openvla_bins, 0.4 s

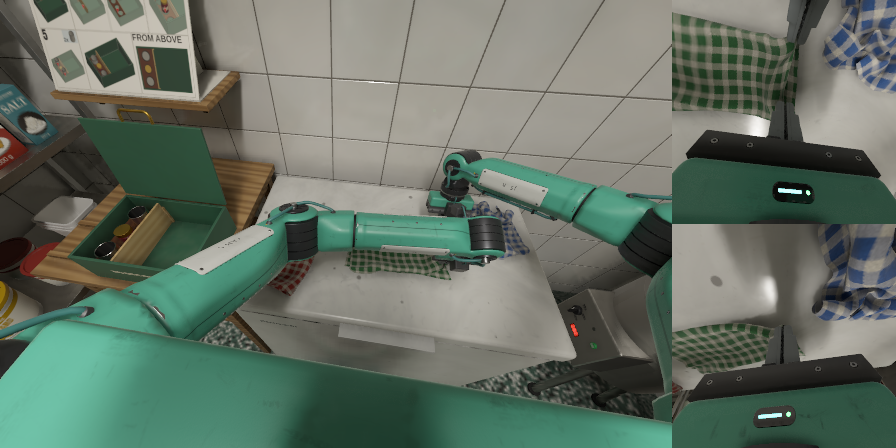R 312 22 751, -4 83 56, 99 12 -10, 2. L 297 99 686, 5 34 94, 99 10 -9, 2. Base. Head 9 52. Camera 654, 0 -62 -79

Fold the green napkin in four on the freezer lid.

129 136 138 128 128 128 8 129 135 136 128 128 128 8 128 128 128 128 128
